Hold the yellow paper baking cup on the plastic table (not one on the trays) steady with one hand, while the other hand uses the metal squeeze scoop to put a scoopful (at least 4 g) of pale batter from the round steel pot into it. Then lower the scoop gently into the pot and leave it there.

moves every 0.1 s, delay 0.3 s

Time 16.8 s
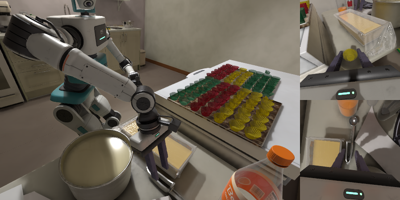C531 R516615328524596486432507427040e434516347 L504625415533554423408500460058e458593538

R500512501
R500508501
R501505500
hold
hold
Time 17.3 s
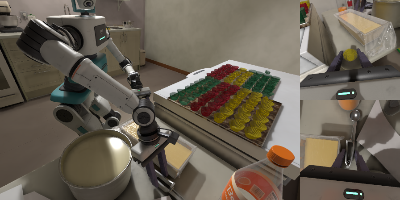C531 R517625329524596486432507427040e439519349 L504625415533554423408500460056e458593538

hold
R499500500500500500460
hold
hold
hold
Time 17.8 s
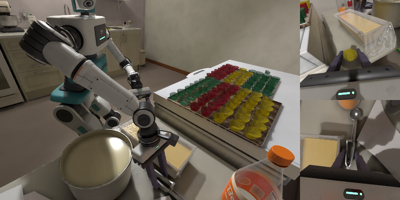C531 R517627329525596486432507427040e440519349 L504625415533554423408500460056e458593538

hold
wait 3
R500497500
R500492500
R500483499
R499476499
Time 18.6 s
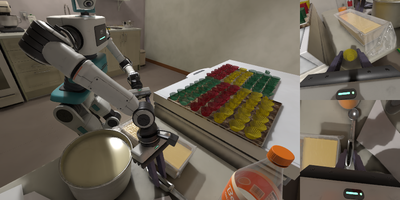C531 R517627329524596486432507427026e440519349 L504625415533554423408500460056e458593538

R497467500
R496460500
R495456501
R494456501
R490460500500498501500
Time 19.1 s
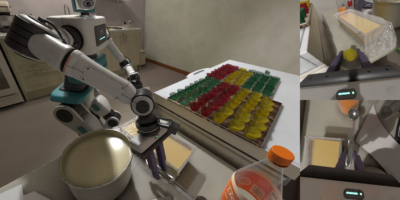C531 R516614329525596486432507427026e434516347 L504625415533554423408500460056e458593538

R485466498500495501500
R479477497500492502500e473529490
R476487497500490503500e476556489
R474493496500488503500
R468496493499485503500
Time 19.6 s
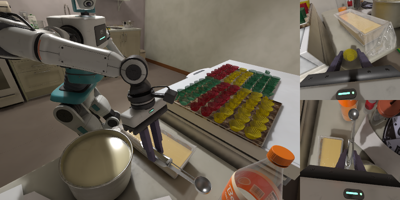C531 R510592329525596487436507424026e421516344 L504625415533554423408500460056e458593538

R463498491499483504500
R461499489499483505500
R464497489499482505500e485513503
R466497489499482505500e482503501
R468496489499482504500e482495499
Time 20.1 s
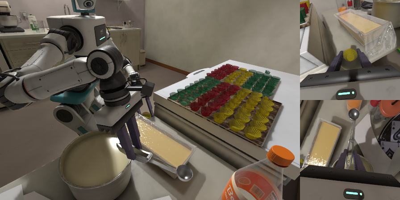C531 R493588326523597493458504409026e411550344 L504625415533554423408500460056e458593538

R470496488499482504500e483493499
R471496488499482504500e486493499
R473496488500483504500e488493499
R475496489500483504500e490493499
R478496489499482504500e491492499
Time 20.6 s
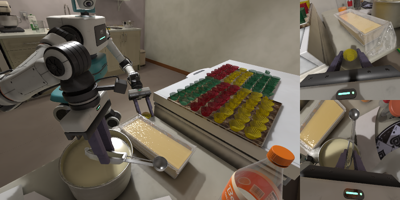C531 R477587321518598498488501401026e402553346 L504625415533554423408500460056e458593538

R479495490499482504500e493493499
R480495490499483504500e496494499
R482496491499483503500
R483496491499482503500
R484496492500482504500e497492499
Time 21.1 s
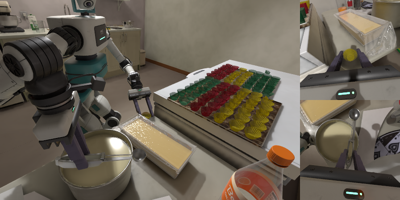C531 R463585316510599503522500402026e396550345 L504625415533554423408500460056e458593538

R486496493500482504500e495486498
R487496494499483504500e496487498
R488496495499483503500e495490499
R490497496499483503500e496490499
R492497497499485503500e498492499
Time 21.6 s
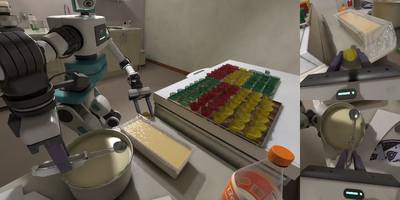C531 R453582311502600504557503418026e394546345 L504625415533554423408500460056e458593538

R494497498500488502500e499493499
R496498499500492502500e498495500
R497499499500496501500
R499500500
hold
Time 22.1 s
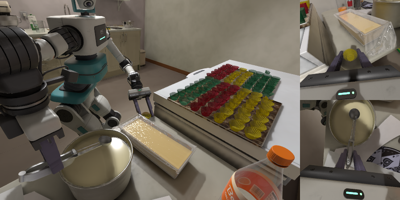C531 R448581310495600503577505436026e392541345 L504625415533554423408500460056e458593538

R500500500500500500500
hold
R500500500499500500500
R501501501498500501500
R502502502496499503500
R503504503492499505500
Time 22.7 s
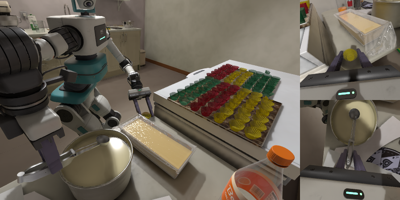C531 R448581309495600502578506438026e392540345 L504625415533554423408500460056e458593538

R504506504490499506500e503504500
R505508506490499506500e505507500
R506510507491499505500e505506500
R505512507494499504500e504504500
R505514508e504505500
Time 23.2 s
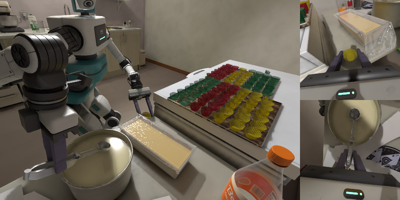C531 R449583311486598489579504438026e393541345 L504625415533554423408500460056e458593538

R505515508501500500500e501507501
R505513507502500499500
R505510507503500498500
R504508506504500497500
R502505504504500497500
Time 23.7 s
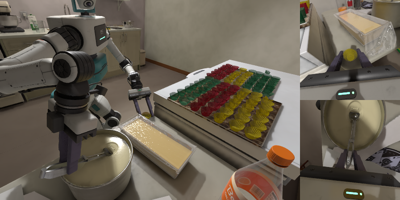C531 R452591315481597482579504439026e395544345 L504625415533555423408500460056e458593538

R501502502505500496500
R501500501506500496500
R500499499507500496500
R499498498507500495500
R498497498507500495500
